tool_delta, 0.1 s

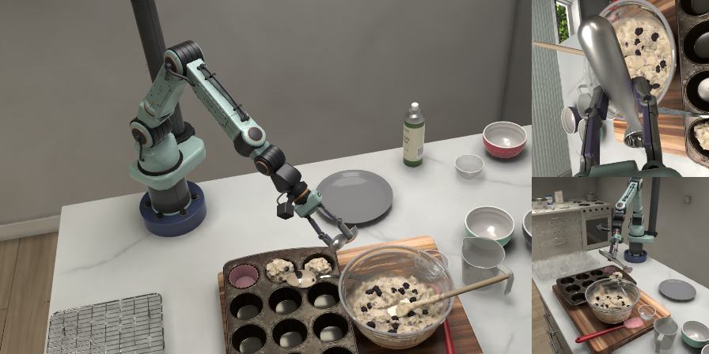R 30 1008 940, 59 67 -44, -80 56 -22, 26. Camera 1266, -7 66 75, 99 11 0

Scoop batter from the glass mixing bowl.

R550473531510509457474
